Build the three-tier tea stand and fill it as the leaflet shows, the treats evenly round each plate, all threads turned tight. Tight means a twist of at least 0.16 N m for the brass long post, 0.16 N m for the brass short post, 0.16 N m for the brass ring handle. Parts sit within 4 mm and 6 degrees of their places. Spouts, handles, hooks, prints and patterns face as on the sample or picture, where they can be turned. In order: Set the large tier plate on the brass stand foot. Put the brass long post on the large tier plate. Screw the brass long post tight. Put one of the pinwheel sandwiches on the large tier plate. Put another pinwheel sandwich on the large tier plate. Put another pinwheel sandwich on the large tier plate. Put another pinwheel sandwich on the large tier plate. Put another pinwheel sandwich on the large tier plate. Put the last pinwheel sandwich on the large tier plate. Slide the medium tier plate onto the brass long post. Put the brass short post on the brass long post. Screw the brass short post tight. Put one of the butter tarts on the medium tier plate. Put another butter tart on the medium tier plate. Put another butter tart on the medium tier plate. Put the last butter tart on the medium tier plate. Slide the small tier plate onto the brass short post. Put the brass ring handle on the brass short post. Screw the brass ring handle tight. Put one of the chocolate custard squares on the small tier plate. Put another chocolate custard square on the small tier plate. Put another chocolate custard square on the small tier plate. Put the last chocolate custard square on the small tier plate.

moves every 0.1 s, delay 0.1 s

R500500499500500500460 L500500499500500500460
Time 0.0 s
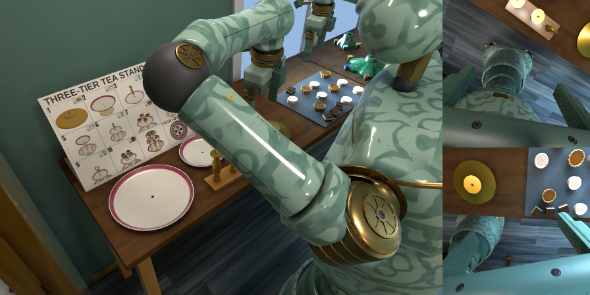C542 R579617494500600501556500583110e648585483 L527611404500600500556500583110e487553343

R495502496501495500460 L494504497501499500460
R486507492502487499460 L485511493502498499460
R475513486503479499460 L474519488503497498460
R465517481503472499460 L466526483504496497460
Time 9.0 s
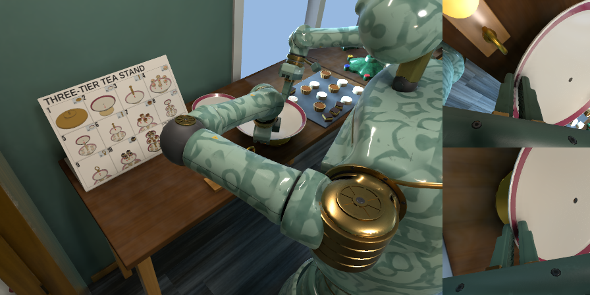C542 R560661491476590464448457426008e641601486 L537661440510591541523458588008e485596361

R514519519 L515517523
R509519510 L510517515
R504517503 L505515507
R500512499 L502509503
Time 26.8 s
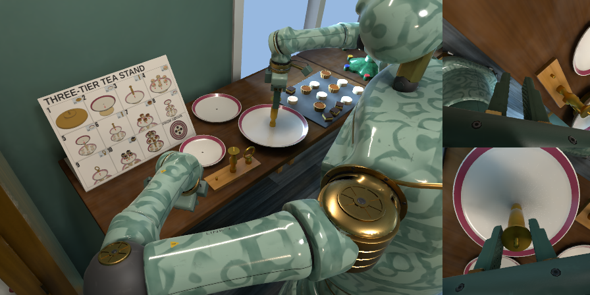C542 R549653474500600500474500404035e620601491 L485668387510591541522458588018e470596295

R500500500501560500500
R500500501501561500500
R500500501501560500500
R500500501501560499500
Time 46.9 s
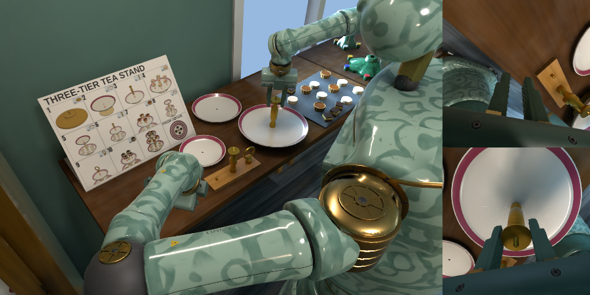C542 R549654474499600500599501484035e619587491 L485668387510591541522458588018e470596295

R500500500500518499500
R500500501500509500500
hold
hold
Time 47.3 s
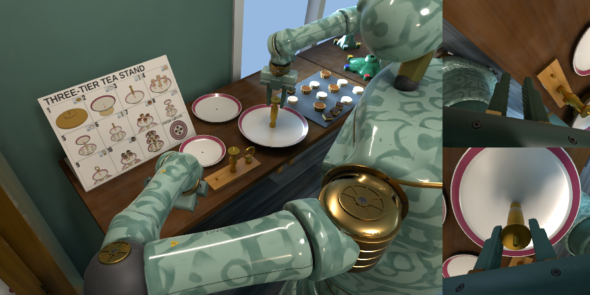C542 R549654474500600500592500461035e618586491 L485668387510591541522458588018e470596295

R500500501500503500517
hold
hold
hold
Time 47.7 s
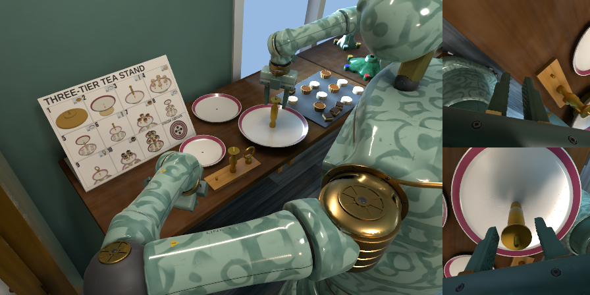C542 R549654474500600500591500459052e618586491 L485668387510591541522458588018e470596295

R501493500
R501482501
R506481508500498500500
R513489521500495500500
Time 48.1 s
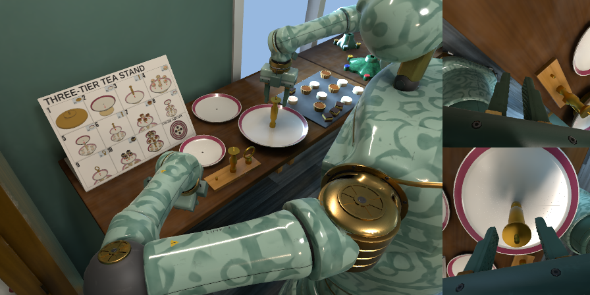C542 R549651475500600500591500458052e619585491 L485668387510591541522458588018e470596295

R519501532500493500500
R522513538500492500500
R523520539500492500500
R523522539501493500500
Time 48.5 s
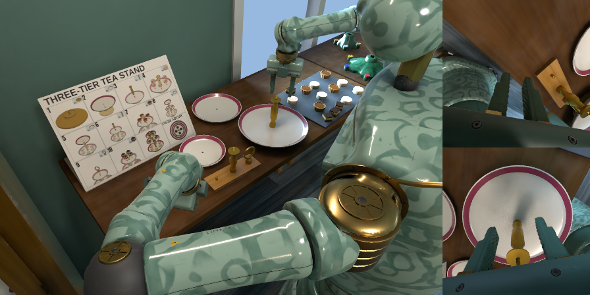C542 R556651487500600499594500467052e629588490 L485668387510591541522458588018e470596295

R523522539501493500500
R523522539500492500500
R523522539500492500500
R523521539501492500500
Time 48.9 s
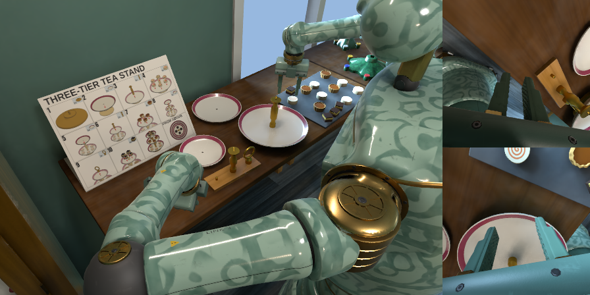C542 R566661504500600499598500478052e636592488 L485668387510591541522458588018e470596295

R522520537501492500500
R520519535501493500500
R515519527501495500500
R509518515501497500500
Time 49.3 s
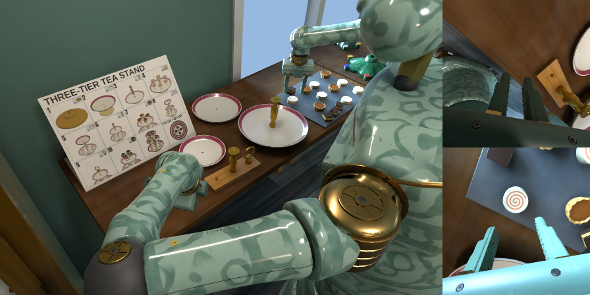C542 R576670520500600499599500489052e638595488 L485668387510591541522458588018e470596295

R504514506
R501506502500499500500
hold
hold
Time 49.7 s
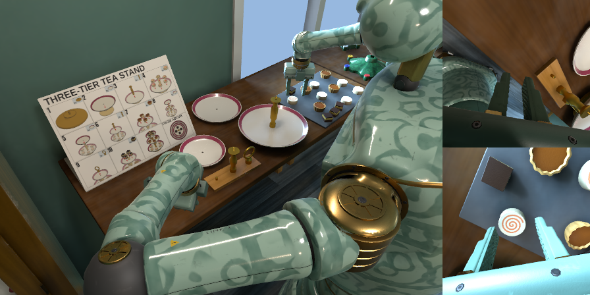C542 R579676524500600500600500492052e637597488 L485668387510591541522458588018e470596295

hold
hold
R497505498
R495511497
R496516498
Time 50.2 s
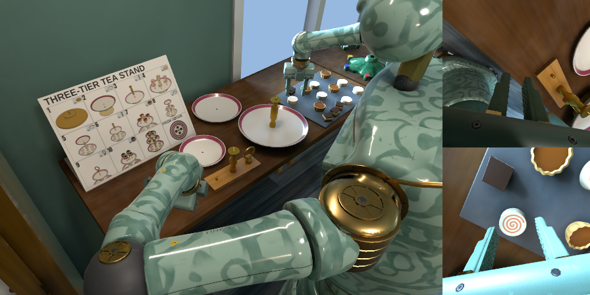C542 R578677524500600500600500493052e636597488 L485668387510591541522458588018e470596295

R499517499500500500497
R500512500e494500502
hold
R500499500501500500497
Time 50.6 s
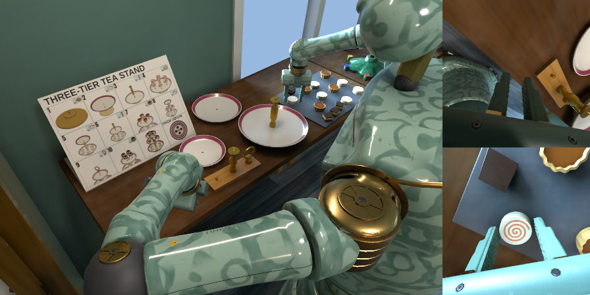C542 R577683524500600499600500492049e633598489 L485668387510591541522458588018e470596295

hold
R501500500500500500497
hold
R500500500500500500497
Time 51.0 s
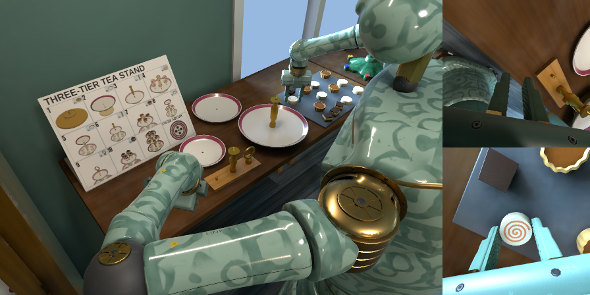C542 R577683524500600500600500493043e633598489 L485667387510591541522458588018e470596295

R500499499
hold
hold
hold
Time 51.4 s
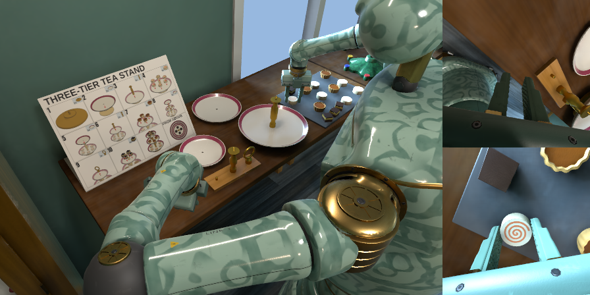C542 R577683524500600500600500493040e633598489 L485668387510591541522458588018e470596295

R500499500500500500497
R500499500500500500496
hold
hold
hold
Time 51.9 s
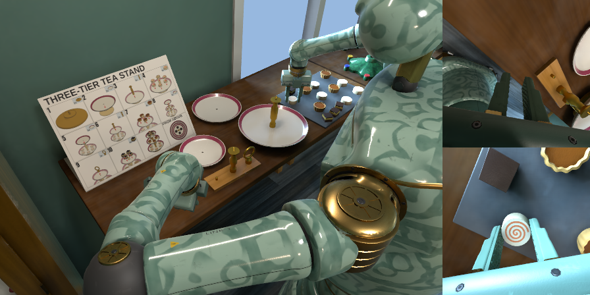C542 R577683524500600500600500493037e633598489 L485668387510591541522458588018e470596295

R499488498500501500500
R496477495500502500500
R487473486500505501500
R477475476500509500500
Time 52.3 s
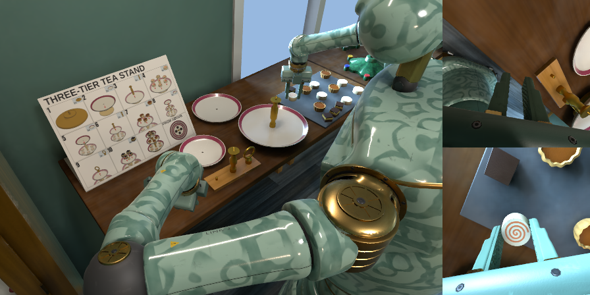C542 R575677522500600500600500490037e634597489 L485668387510591541522458588018e470596295

R469479468500512500500
R465484464500513500500
R464490462500513500500
R463496462499513500500e471491504
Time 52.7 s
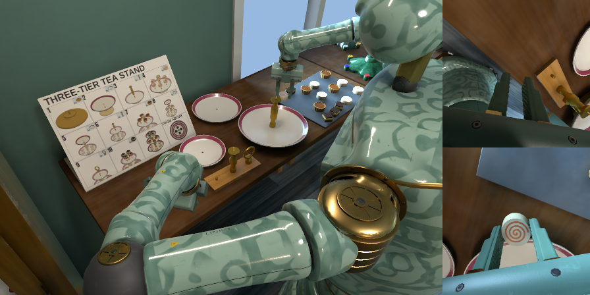C542 R561669508500600501596500473037e630594490 L485668387510591541522458588018e470596295

R465500464499513500500e469492503
R469504468500511500500
R481512479500507500500
R492518490
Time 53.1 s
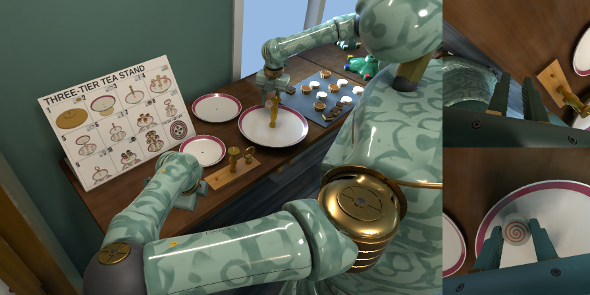C542 R547670494500600500590500457037e617592491 L485668387510591541522458588018e470596295

R499513498
hold
hold
hold
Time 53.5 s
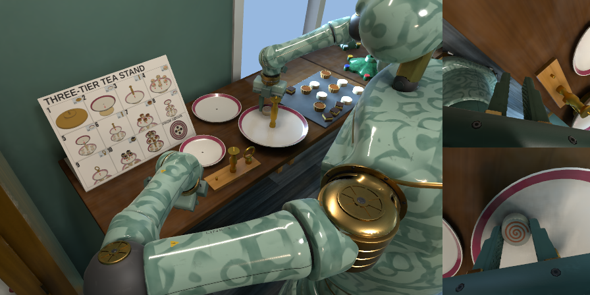C542 R546674493500600500590500456037e614593491 L485668387510591541522458588018e470596295

R500501500500494500500
R500503501500489500500
R500503501500492500500
R500502500
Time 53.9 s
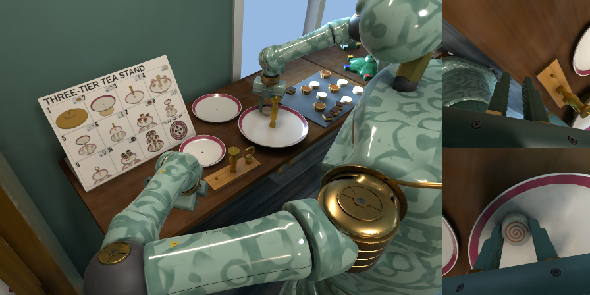C542 R546675493500600500593500465037e614594491 L485668387510591541522458588018e470596295

hold
R500500499500500500514
hold
hold
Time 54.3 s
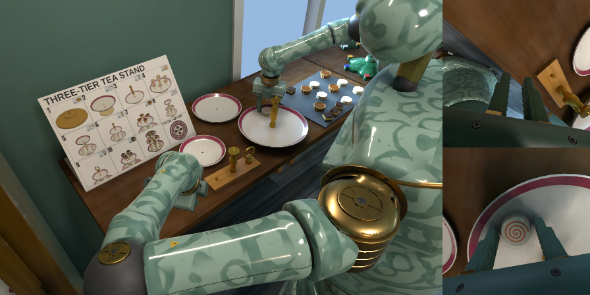C542 R546676493500600500594500465051e613594491 L485668387510591541522458588018e470596295

hold
R501498500
R501490500
R502482500
R508482503500498500500
R517486506500497500500
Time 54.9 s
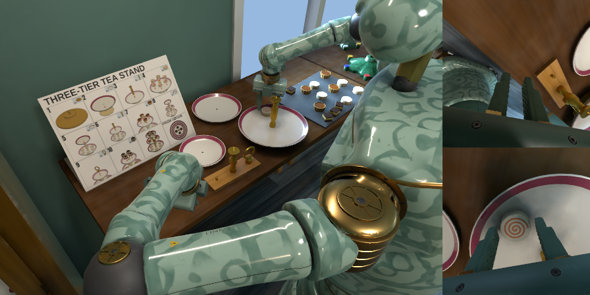C542 R546672493500600500594500465051e615593491 L485668387510591541522458588018e470596295

R532493511500495500500
R545499515500492500500
R552502518500491500500
R554503518500491500500
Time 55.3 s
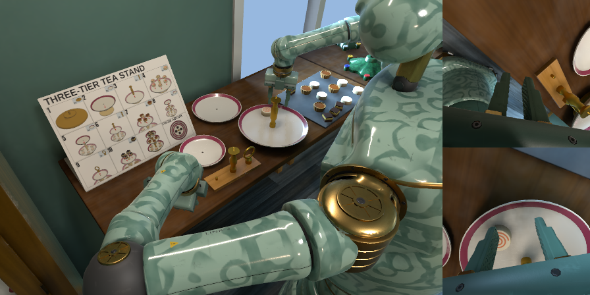C542 R559668498500600500596500473051e628593490 L485668387510591541522458588018e470596295

R553503518500491500500
R553502518500491499500
R553502518500490499500
R553502518500490500500
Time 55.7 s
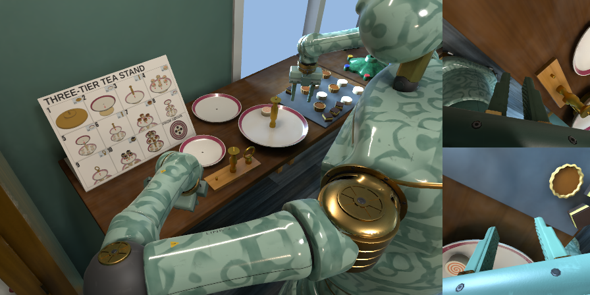C542 R582670505499600500599501486051e649596483 L485668387510591541522458588018e470596295

R553502518500491500500e533507477
R554502519500491499500e530507478
R553503519500491499500e524508479
R553503518500491499500e522507480
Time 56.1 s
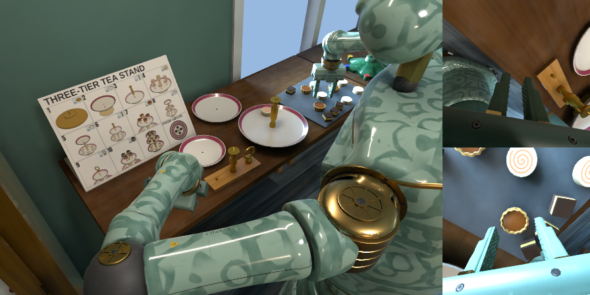C542 R605671513499600500600501501051e664598473 L485668387510591541522458588018e470596295

R551502517500491500500e518507482
R547503516500492500500
R534508512500494499500
R519512507501496499500
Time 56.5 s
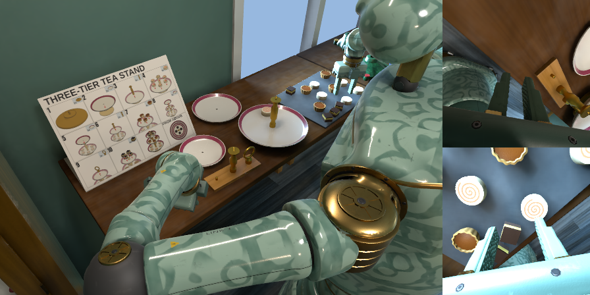C542 R627672521499600499599501514051e672601465 L485668387510591541522458588018e470596295

R507509503
hold
hold
R500499500
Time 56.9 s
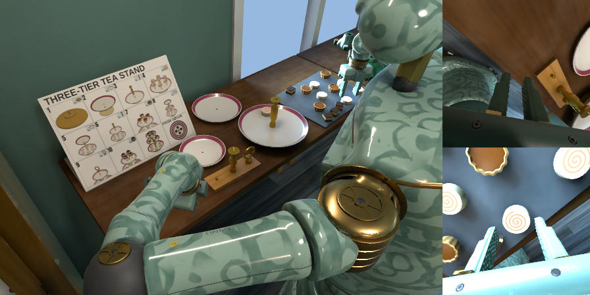C542 R632676522500600500598500517051e673602465 L485668387510591541522458588018e470596295

hold
hold
hold
R499500500
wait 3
R501507500
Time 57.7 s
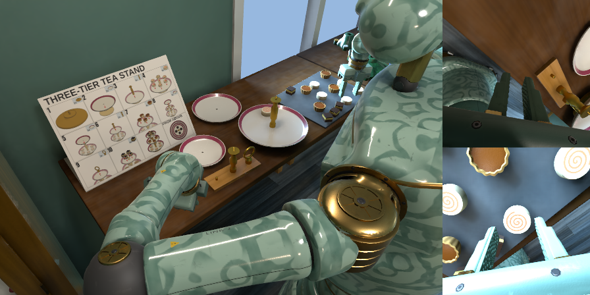C542 R632676522500600500599500517051e672602465 L485668387510591541522458588018e470596295

R502514500
R501517500
R500515500500500500497
R501509500e498504501
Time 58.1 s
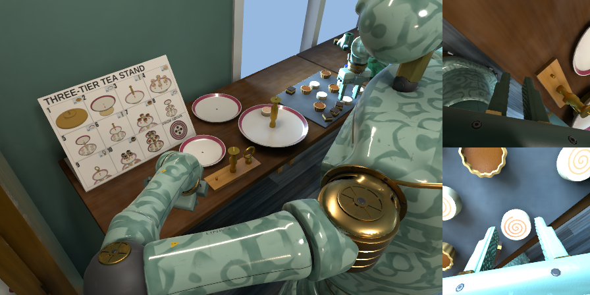C542 R633681523500600500598500517051e671602466 L485668387510591541522458588018e470596295

R501503500
R500500499500500500497
hold
R500499500500500500497
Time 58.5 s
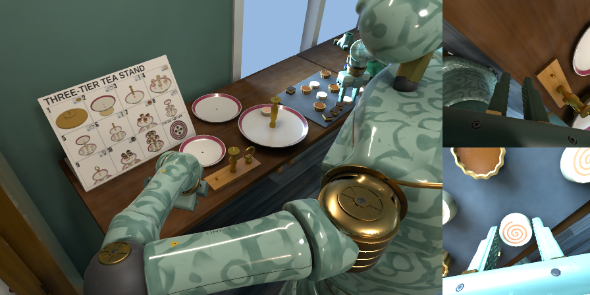C542 R633683523500600500599500517045e671603466 L485668387510591541522458588018e470596295

hold
R500500500500500500497
hold
hold
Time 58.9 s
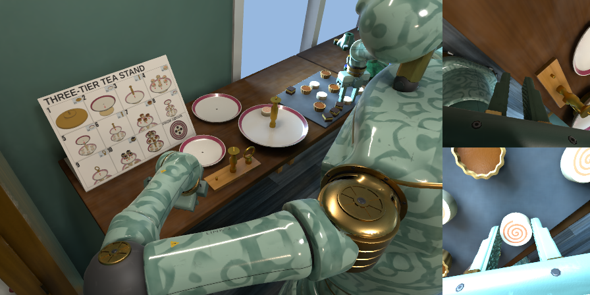C542 R633683523500600500599500517041e671603466 L485668387510591541522458588018e470596295

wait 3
R500500499500500500497
R500500499500500500496
R501500500500500500509
R501500500500500500497
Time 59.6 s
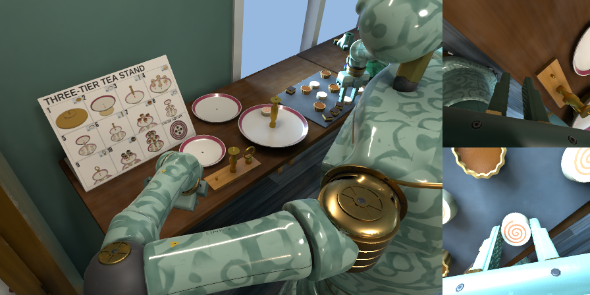C542 R632683523500600500599500517037e671603466 L485668387510591541522458588018e470596295

hold
hold
hold
R500499500
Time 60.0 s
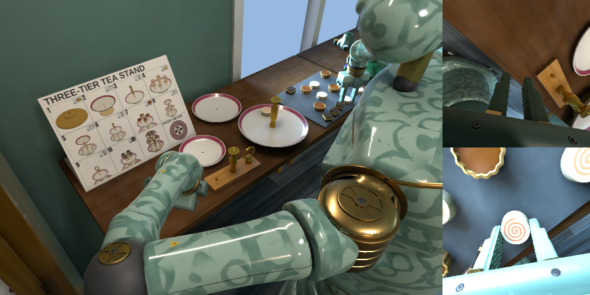C542 R633683523500600500599500517036e671603466 L485668387510591541522458588018e470596295

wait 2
R498488499500497500500
R493477499500493501500
R481477497500480501500
R469483495499466500500e491499509
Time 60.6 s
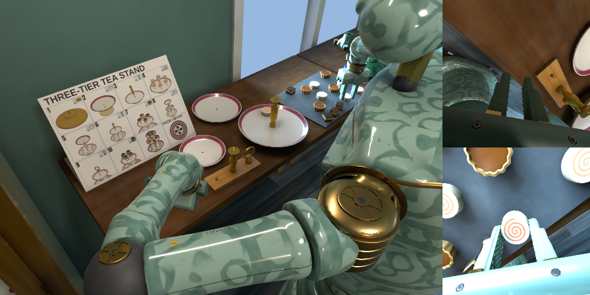C542 R631679523500600500598500522035e672602466 L485668387510591541522458588018e470596295

R462487494500459499500e487499513
R459489494500456500500e484497515
R459489493499455500500e481495517
R459489493499455500500
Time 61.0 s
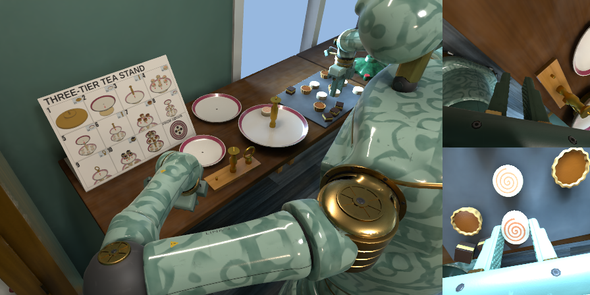C542 R616672520500600500570500572035e667601471 L485668387510591541522458588018e470596295

R459490494500455501500
R459490493500455501500
R460490491500455500500
R460491489499455500500
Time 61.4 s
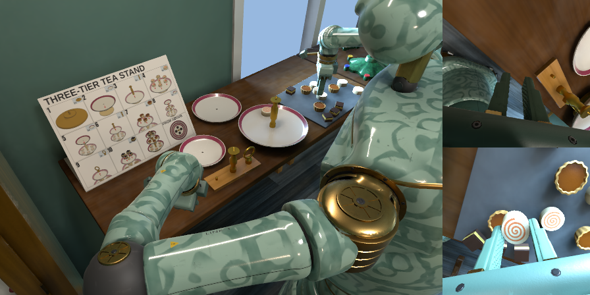C542 R598668518500600500509500600035e657598478 L485668387510591541522458588018e470596295

R461494486499455501500
R462496482500455501500
R463498479500455500500e473491512
R464499478500455500500e473490510
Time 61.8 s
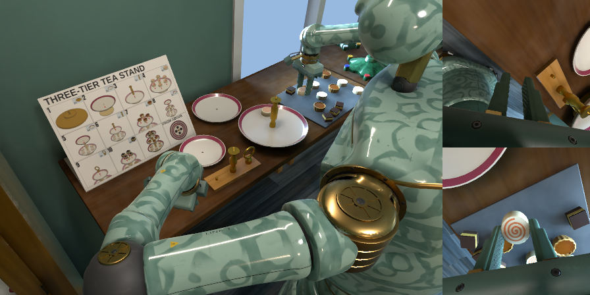C542 R581665512500600500444500583035e646595484 L485668387510591541522458588018e470596295

R464499477500455501500e472492509
R465500476499455501500
R464499477499454501500
R464499477500454500500
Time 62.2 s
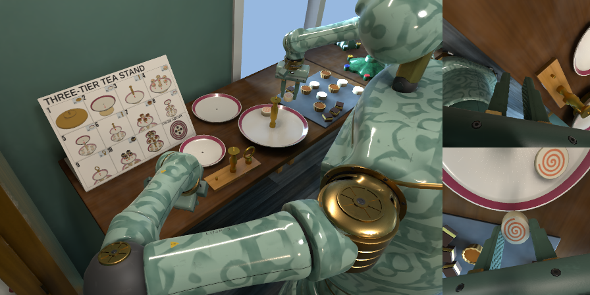C542 R565665502500600500404500530035e634591489 L485668387510591541522458588018e470596295

R464499476500455500500
R464500476500455501500
R464500477499455501500e465499501
R464499477499455501500e463498499
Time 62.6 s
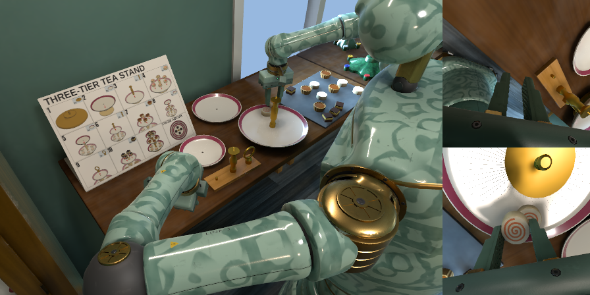C542 R549665492501600500407501462035e619591491 L485668387510591541522458588018e470596295

R466499477500457500500
R469501479500459501500
R479509486500465501500
R489516493500473501500
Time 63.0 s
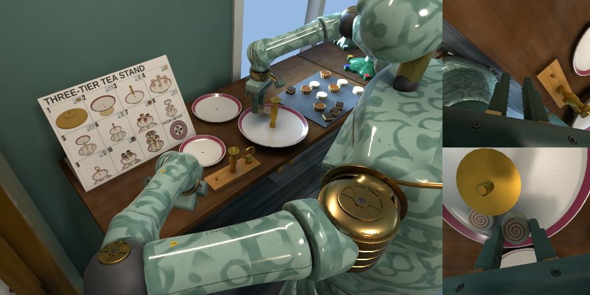C542 R534665483500600500449500414035e603591491 L485668387510591541522458588018e470596295

R497521497500485500500
R500521499500495500500
R500513500
hold
